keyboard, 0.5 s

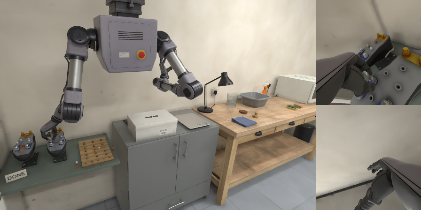R 104 149 1405, 64 -68 35, -73 -41 55, 96, tips 15 -12 123, 26 105 124, 5 106 125, -16 106 122, -40 102 103. L -673 623 1019, 0 100 1, 95 -1 32, 12, tips 15 -28 124, 22 -65 126, 5 -44 74, -11 -40 66, -27 -38 59. Base. Camera 813, 1 34 94, 100 -3 0

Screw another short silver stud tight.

L> d4 w1 q57
